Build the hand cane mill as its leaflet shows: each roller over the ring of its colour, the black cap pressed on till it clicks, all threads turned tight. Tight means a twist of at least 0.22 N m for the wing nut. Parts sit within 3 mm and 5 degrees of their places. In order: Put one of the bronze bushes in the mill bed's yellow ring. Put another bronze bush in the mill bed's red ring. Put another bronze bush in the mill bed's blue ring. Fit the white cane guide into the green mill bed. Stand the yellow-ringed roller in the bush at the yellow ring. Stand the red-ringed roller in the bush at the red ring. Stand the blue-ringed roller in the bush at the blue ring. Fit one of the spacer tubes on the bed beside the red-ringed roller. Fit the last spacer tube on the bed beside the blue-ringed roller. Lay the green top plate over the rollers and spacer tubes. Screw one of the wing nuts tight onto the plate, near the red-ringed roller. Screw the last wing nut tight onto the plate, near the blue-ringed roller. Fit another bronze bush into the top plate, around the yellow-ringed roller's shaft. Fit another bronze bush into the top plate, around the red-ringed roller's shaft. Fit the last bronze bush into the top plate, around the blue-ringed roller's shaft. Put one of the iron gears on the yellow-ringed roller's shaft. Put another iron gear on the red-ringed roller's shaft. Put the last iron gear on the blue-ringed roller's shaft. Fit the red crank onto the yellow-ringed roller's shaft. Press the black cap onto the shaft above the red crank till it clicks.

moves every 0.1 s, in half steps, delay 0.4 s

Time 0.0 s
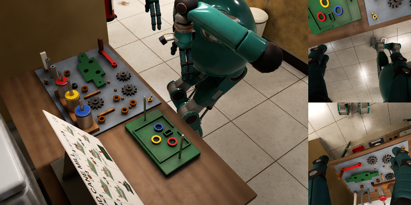C547 R498670537500600501529501404126t500425646i512574647m488574647e459624599 L525670459500600500470500595126t500575645i512426647m488426647e588641433

hold
R500492500e495508494 L500492500
R502476500500500502500e492512485 L502476500498500502500e491496493
R502460500e494504482 L502460500e485492489
R500452500e501492486 L502452500e483482492
R500454502500500500500e503490490 L500452500e485474495
R500462502e503492492 L500460500e490470497
R498480500e504496496 L500478498e502468498
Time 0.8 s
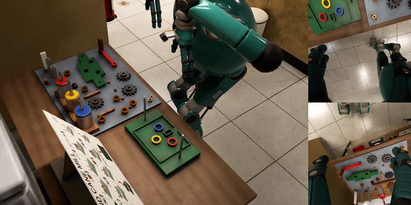C547 R498665537499600500530501404126t500425646i512574647m488574647e459624597 L526665459498600499470500595126t500575645i512426647m488426647e587639432

R496498498500500498500e500508498 L496498498500500498500e500484498
Re498514496
hold
hold
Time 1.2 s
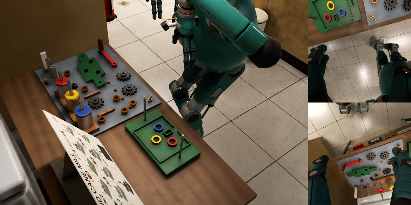C547 R498656537499600500530501404126t500425646i512574647m488574647e459622595 L526656459499600499470500595126t500575645i512426647m488426647e585633432

hold
R488498519500502500500e497484526 L496498502
R476498541e492472559 L490498505
R464496566500504500500e493462589 L489498507
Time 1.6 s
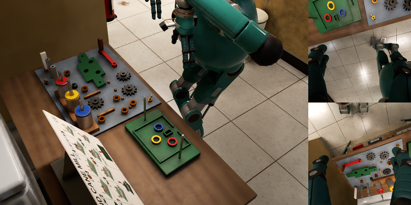C547 R498657537500600500530500405126t500425646i512574647m488574647e459625595 L525657459500600499470501595126t500575645i512426647m488426647e585632431

R456494583e502454618 L489496507
R447494598500504500500e508460638 L491498507
R442492606500506500500e512484638 L491498507
R437494611502508500500e513510631 L487500507
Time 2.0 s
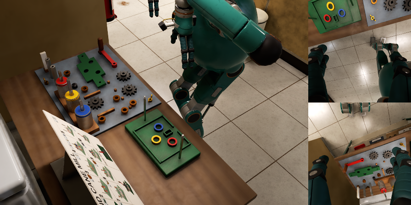C547 R494657543500600500529500404126t500425646i512574647m488574647e458622601 L524657460500600500470500595126t500575645i512426647m488426647e584632431

R437492613502506500500 L485500510
R439488615500506502500 L485498510502500500500
R441490616502506502500 L485500510
R447488616502506500500 L485498510
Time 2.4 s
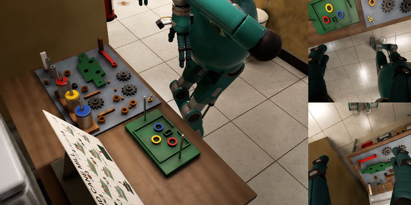C547 R480656568500600500524500403126t500425646i512574647m488574647e460616637 L521657462500600499470500595126t500575645i512426647m488426647e583628432

R451488617502506500500e566510602 L485498510
R457486619502506502500 L487500507
R461486616502506502500 L490500505
R468490604502506500500 L492500505
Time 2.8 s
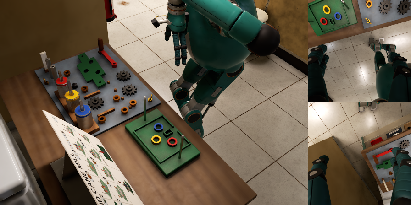C547 R468653593500600500520500402126t500425646i512574647m488574647e469621663 L518656464500600500470500595126t500575645i512426647m488426647e581624434

R475492589502506500500 L492500505
R480492566 L490500505
R486494546500502502500 L490500505
R492498525
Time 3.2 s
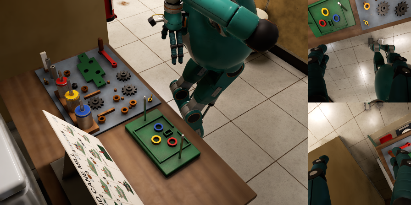C547 R459651618500600500515500401126t500425646i512574647m488574647e485623681 L515656465500600500470500595126t500575645i512426647m488426647e579621435

hold
hold
hold
hold
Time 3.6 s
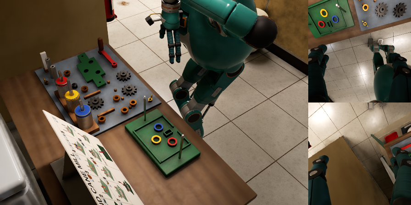C547 R456650629500600500513500401126t500425646i512574647m488574647e492623686 L514656466500600500470500595126t500575645i512426647m488426647e578619435

hold
B501502503
B502507507
B504512512
B505516517
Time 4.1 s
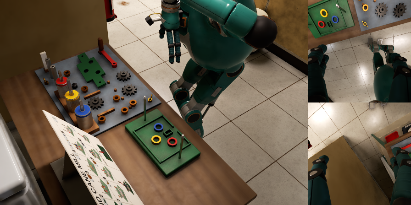C547 R456650629500600500513500401126t500425646i512574647m488574647e492623686 L514656466500600500470500595126t500575645i512426647m488426647e578620435

B506520522
B508524527
B509528531
B510531534
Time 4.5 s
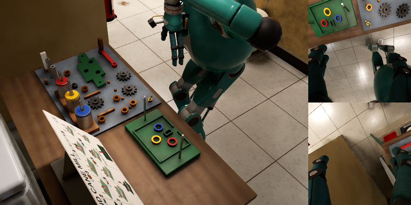C547 R454650621500600500517500401126t500425646i512574647m488574647e488623679 L517656460500600500467500594126t500575645i512426647m488426647e583620431

B510533536
B510535538
B511536539
B511537540
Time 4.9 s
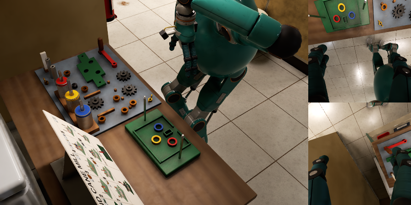C547 R450650597500600500526500403126t500425646i512574647m488574647e479623659 L528656443500600500458500591126t500575645i512426647m488426647e595620421

B511537541
B511537540
B511536538
B510534537
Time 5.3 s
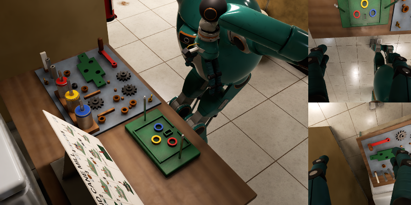C547 R448650567500600500537500407126t500425646i512574647m488574647e469623631 L544656423500600500447500585126t500575645i512426647m488426647e614620409

B510531535
B509528531
B508525527
B507522524
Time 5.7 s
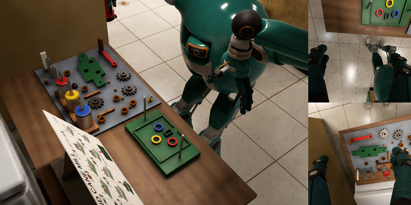C547 R450650536500600500548500412126t500425646i512574647m488574647e463623602 L562656404500600500438500578126t500575645i512426647m488426647e633620399

B506518519
B504513514
B502508509
B501504505
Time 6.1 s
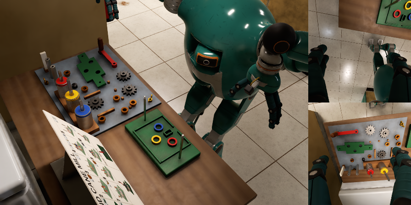C547 R453650514500600500555500417126t500425646i512574647m488574647e461623581 L577656393500600500431500572126t500575645i512426647m488426647e648620393

hold
hold
hold
hold
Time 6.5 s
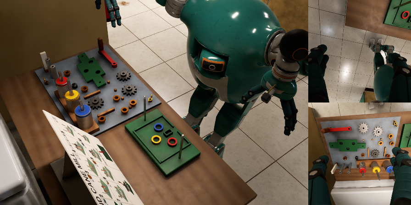C547 R455650506499600500558500418126t500425646i512574647m488574647e461623574 L583656389500600500429500570126t500575645i512426647m488426647e654620392

hold
B501499500
B506493500
B512487500
B514485501
B510489501
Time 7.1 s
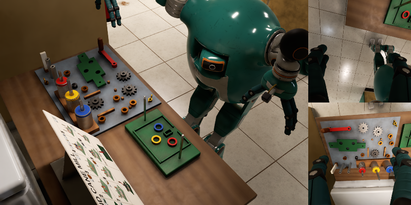C547 R455650506500600500558500418126t500425646i512574647m488574647e461623574 L582656389500600500429500570126t500575645i512426647m488426647e653620392

hold
hold
hold
hold
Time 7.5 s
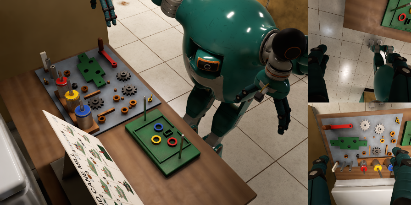C547 R447650506500600500558500418126t500425646i512574647m488574647e453623574 L575656389500600500429500570126t500575645i512426647m488426647e646620392

hold
hold
hold
R509514487t500503500i500497500m500497500
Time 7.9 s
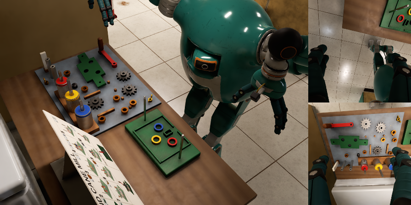C547 R448649506499600500558500419126t500425646i512574647m488574647e453623574 L576656389500600500429500570126t500575645i512426647m488426647e646620392

R511532473t500512500i500489500m500489500
R514542462i500488500m500488500
R516544460t500510499i500489499m500489499
R518546460t500507499i500490499m500490499
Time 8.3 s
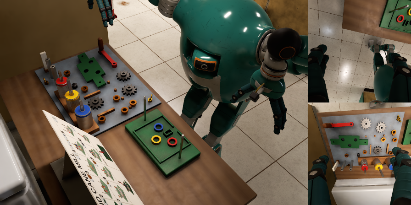C547 R448650506499600500558500418126t500425646i512574647m488574647e453623574 L575656389500600500429500570126t500575645i512426647m488426647e646619392

R518546460t500506500i500489500m500489500
R518546458t500506500i500488500m500488500
R518546458t500506500i500487500m500487500
R518544460t500507500i500488500m500488500
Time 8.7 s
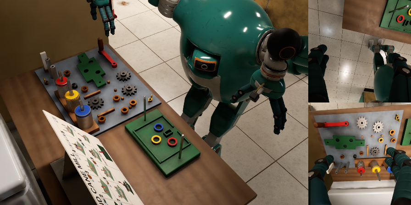C547 R451659498499600500558501419104t500438646i512560647m488560647e449625568 L575656389500600500429500570126t500575645i512426647m488426647e646620392

R518544460t500508500i500488500m500488500
R518546460t500509500i500488500m500488500
R518546460t500509500i500488500m500488500
R518544458t500509500i500490500m500490500e486514459
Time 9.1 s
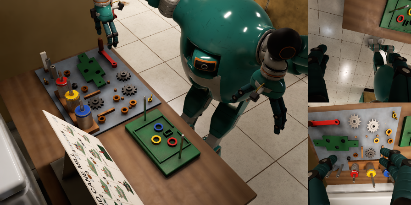C547 R456669489500600500558501419083t500446645i512545646m488545646e445628560 L575656389500600500429500570126t500575645i512426647m488426647e646620392

R518546460t500509500i500495500m500495500
R518546460t500512500i500497500m500497500
R518546460t500512500i500498500m500498500
R516544460t500503499i500495499m500495499
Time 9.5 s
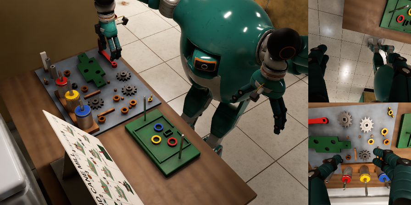C547 R460679480500600500558501419059t500456646i512532647m488532647e441632551 L575656389500600500429500570126t500575645i512426647m488426647e646619392

R516544458t500512497i500488497m500488497
R518546458t500503500i500498500m500498500
R518546460t500513498i500494499m500494499
R518546460t500498502i500506502m500506502
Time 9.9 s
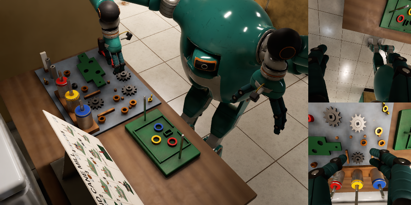C547 R464690472499600500558501419042t500469646i512528647m488528647e439637540 L575656389500600500429500570126t500575645i512426647m488426647e646619392

R518546460500502498500t500497501
R518546460i500506501m500506501
R518544460498500500500
R517538464
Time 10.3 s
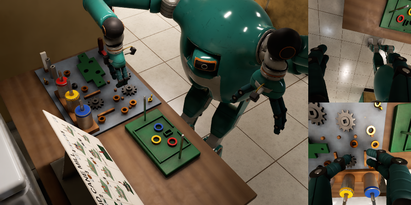C547 R468700463499600500558501419027t500477644i512521645m488521645e438644530 L575656389500600500429500570126t500575645i512426647m488426647e646619392

R513532473e505512469
R507518485
hold
hold
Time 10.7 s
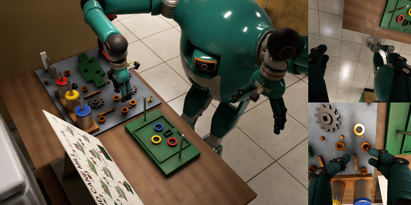C547 R471709455500600500558500418037t500472645i512526647m488526647e439649522 L575656389500600500429500570126t500575645i512426647m488426647e646619392

hold
R500512504
R501526508502500500500
R501538508
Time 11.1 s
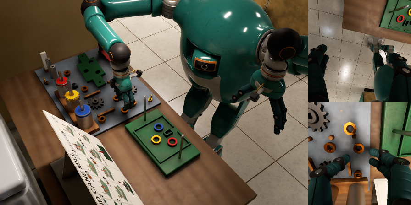C547 R473713451500600500558500418038t500472645i512527647m488527647e439651518 L575656389500600500429500570126t500575645i512426647m488426647e646620392

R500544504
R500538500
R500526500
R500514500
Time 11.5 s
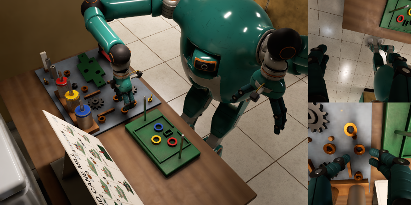C547 R473717452500600501558501418038t500472645i512527647m488527647e439653519 L575656389500600500429500570126t500575645i512426647m488426647e646620392

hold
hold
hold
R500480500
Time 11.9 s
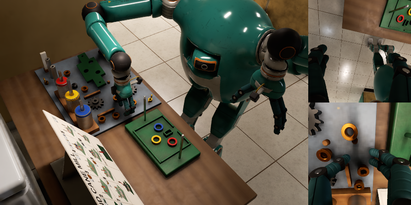C547 R473724453500600501558501419038t500472645i512527647m488527647e440657519 L575656389500600500429500570126t500575645i512426647m488426647e646620392

R500460500500502500500
R495456494500518500500
R489464489500536500500
R480474480500550498500
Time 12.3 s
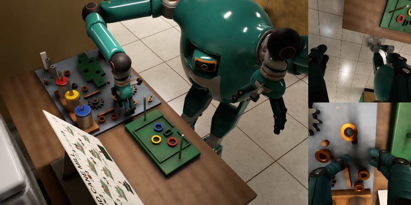C547 R473723453500600501558501418038t500472645i512527647m488527647e439656519 L575656389500600500429500570126t500575645i512426647m488426647e646620392

R471480473500554500500
R471488471500550500500
R473494474498542500500
R478498482498532500500
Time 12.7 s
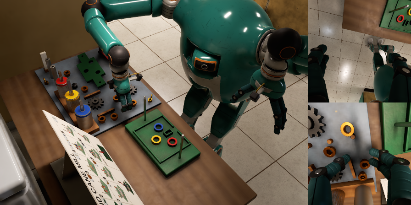C547 R470715450500600500537500407038t500472645i512527647m488527647e439652518 L575656389500600500429500570126t500575645i512426647m488426647e646620392

R485500487500524500500e501494494
R491500495500512500500
R498500498
hold
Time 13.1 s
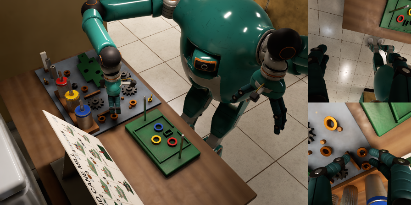C547 R465713444500600500505500400038t500472645i512527647m488527647e440652515 L575656389500600500429500570126t500575645i512426647m488426647e646620392

R500500500500500500500
R500502500
R500514498
R502528498
R502538500
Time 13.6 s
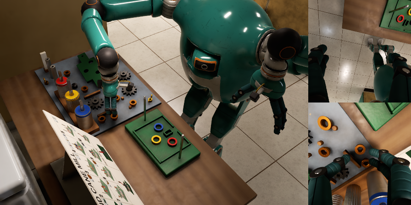C547 R463713444500600500499500400038t500472645i512527647m488527647e440651515 L575656389500600500429500570126t500575645i512426647m488426647e646620392

R500542500
R498538500
R500528500
R500514500
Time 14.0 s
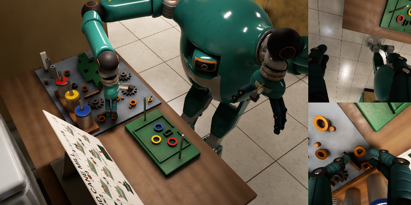C547 R464718444500600500499500400038t500472645i512527647m488527647e440654515 L575656389500600500429500570126t500575645i512426647m488426647e646620392

hold
hold
Rt500504500i500496500m500496500
Rt500505500i500495500m500495500
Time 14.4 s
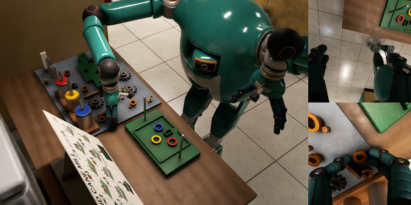C547 R464724444500600500499500400038t500472645i512527647m488527647e441658514 L575656389500600500429500570126t500575645i512426647m488426647e646620392

Rt500505500i500495500m500495500
Rt500505500i500495500m500495500
Rt500505500i500495500m500495500
Rt500505500i500495500m500495500
Rt500502500i500495500m500495500
Rt500502499i500498499m500498499
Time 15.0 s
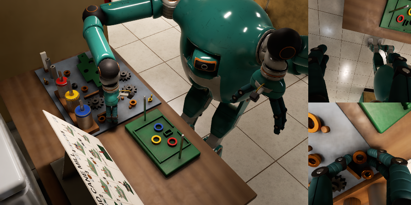C547 R464724444500600500499500400029t500476645i512523647m488523647e441658514 L575656389500600500429500570126t500575645i512426647m488426647e646620392

Rt500508497i500495498m500494498
Rt500514494i500491496m500490496
R500496500t500516494i500490496m500489496
R500480500i500489497m500488496
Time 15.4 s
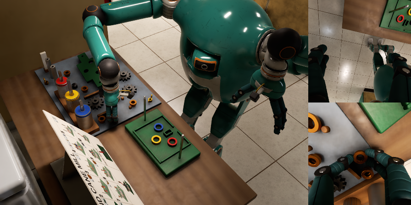C547 R464724444500600500499500400022t500479646i512518647m488519647e441658514 L575656389500600500429500570126t500575645i512426647m488426647e646620392

R502460500
R511442491
R524434478i500489496
R545446449502498500500e520472438
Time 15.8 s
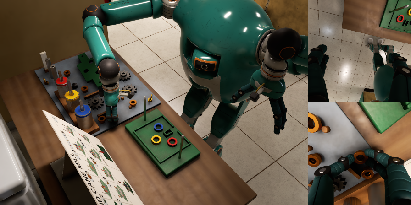C547 R464723444500600500499500400019t500482645i512518646m488518646e440657515 L575656389500600500429500570126t500575645i512426647m488426647e646620392

R563470423
R576492412500498500500
R582508418
R588516431500498500500
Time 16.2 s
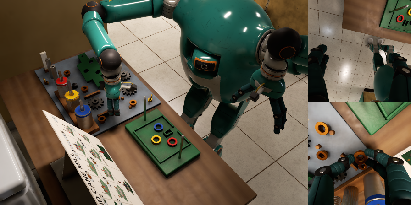C547 R469710438500600500500500400019t500482645i512517646m488518646e442651508 L575656390500600500429500570126t500575645i512426647m488426647e646619392

R593522445
R586520459498498500500e549508443
R576516474e538504458
R559510486
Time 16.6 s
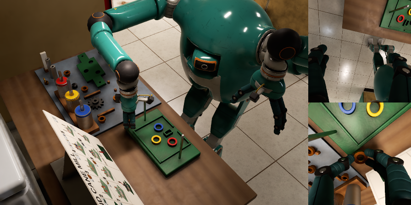C547 R484710422500600501501501400019t500482645i512517646m488518646e450652491 L575656389500600500429500570126t500575645i512426647m488426647e646619392

R542510494
R522502498
hold
hold
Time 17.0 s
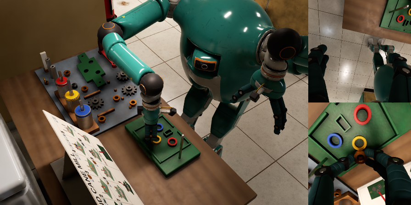C547 R503715414500600500502500400019t500482645i512517646m488518646e463655476 L575656389500600500429500570126t500575645i512426647m488426647e646620392

hold
R498500502
R497500506
R495502507
R496506504
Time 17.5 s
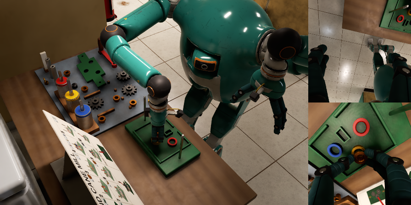C547 R506715414500600500502500400019t500482645i512517646m488518646e464655475 L575656389500600500429500570126t500575645i512426647m488426647e646620392

R500510500
R500512500
R500512500
R500512500
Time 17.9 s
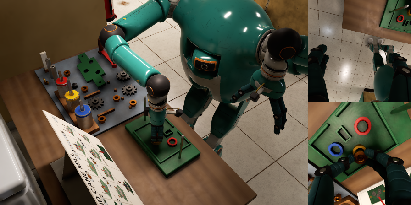C547 R505715415500600500502500400019t500482645i512517646m488518646e463655476 L575656389500600500429500570126t500575645i512426647m488426647e646620392

R500510500
R500510500
R500508500
hold
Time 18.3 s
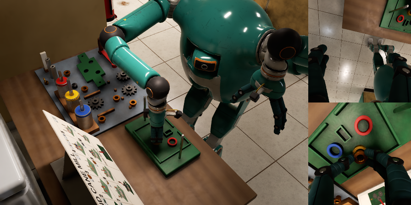C547 R505718415500600500502500400019t500482645i512517646m488518646e463657476 L575656389500600500429500570126t500575645i512426647m488426647e646620392

R500502500
hold
hold
Rt500507498i500495498m500494498
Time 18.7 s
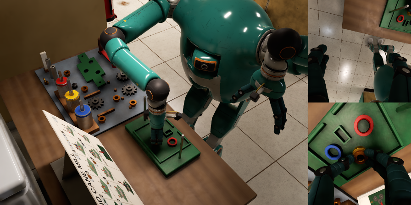C547 R506720415500600500502500400019t500482645i512517646m488518646e463658476 L575656389500600500429500570126t500575645i512426647m488426647e646620392

R500500500t500501500i500500501m500500501
R500498500t500499500i500502500m500502500
R500494500t500498499i500503500m500503500
R500478500t500497499i500503499m500504499
R496460500t500493500i500508500m500507500
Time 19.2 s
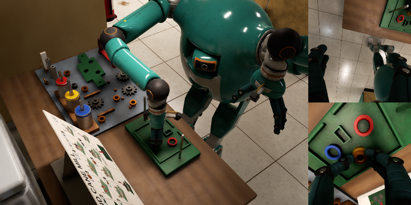C547 R506720415500600500502500400020t500481645i512517646m488518646e463658476 L575656389500600500429500570126t500575645i512426647m488426647e646620392

R474446503i500507500
R448440507
R422450522e458468544
R406470543e444478566
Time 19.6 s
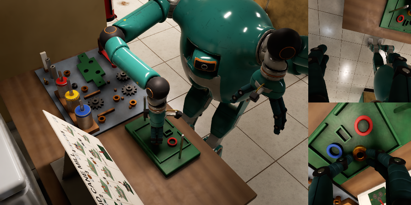C547 R505715415500600500502500400028t500477645i512522646m488523646e463655476 L575656389500600500429500570126t500575645i512426647m488426647e646620392

R411494573e436494587
R427510598t500499500e438504601
R442520608e444506610
R451524611
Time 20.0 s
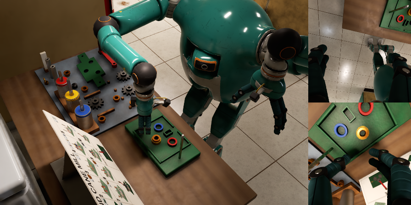C547 R490705420500600500502500400037t500473645i512527646m488527647e454649486 L575656389500600500429500570126t500575645i512426647m488426647e646620392

R451524611
R450520607
R455516595
R459514578
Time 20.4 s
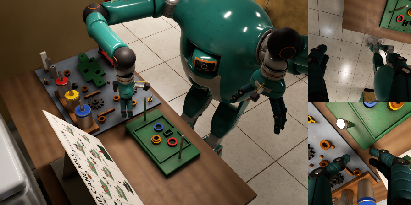C547 R476708443500600499502499400038t500472645i512527646m488527647e442650510 L575656389500600500429500570126t500575645i512426647m488426647e646619392

R467512557
R478508540
R488504519500498502500
hold
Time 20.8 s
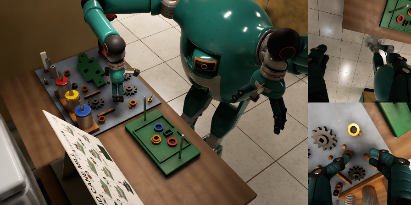C547 R466712464501600500502500400038t500472645i512527646m488527647e438650533 L575656389500600500429500570126t500575645i512426647m488426647e646619392

R500500500
hold
R500502500
R500514500502502500500e500498496
